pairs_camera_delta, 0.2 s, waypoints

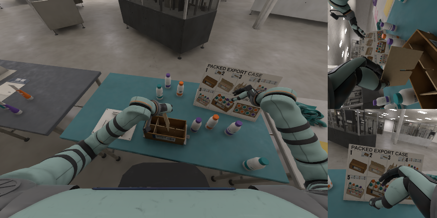R 351 -62 553, -43 18 89, 66 -60 44, 45, tips 13 11 105, 20 68 105, 6 68 105. L 3 9 554, -8 11 99, -97 24 -10, 0, tips 12 -34 104, 20 -45 105, 5 -45 105. Base. Head 0 53. Camera 650, 0 -59 -80

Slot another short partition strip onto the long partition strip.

R: position x=+0 y=+0 z=+0 grip=-1 thumb thumb_x=+0 thumb_y=+0 thumb_z=+0 index index_x=+0 index_y=-1 index_z=+0 middle middle_x=+0 middle_y=-1 middle_z=+0 | L: position x=+0 y=+3 z=+3 rotation rx=+0.2 ry=+0.0 rz=-0.3 thumb thumb_x=+2 thumb_y=-11 thumb_z=-5 index index_x=-1 index_y=+5 index_z=-2 middle middle_x=+0 middle_y=+5 middle_z=-2 | base forward=+0 left=+0 turn_left=+0.0
